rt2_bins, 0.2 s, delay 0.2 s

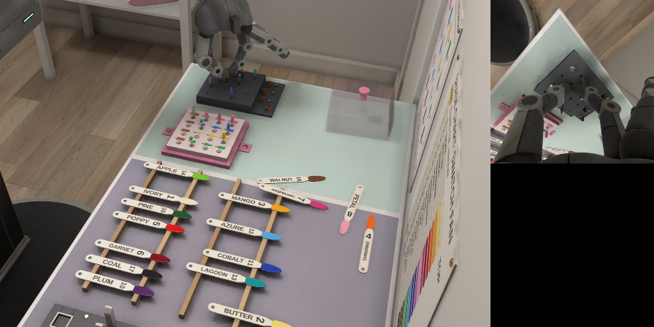R 505 252 53, 6 5 -100, 72 69 8, 3, tips 0 -14 176, 30 125 157, 0 12 178, -30 124 157. Base. Camera 799 -741 739, -18 71 -68, 96 26 3

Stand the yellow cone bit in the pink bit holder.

0 128 128 131 128 128 128 255 128 125 127 128 125 131 128 129 127 128 125 130 128 128 128
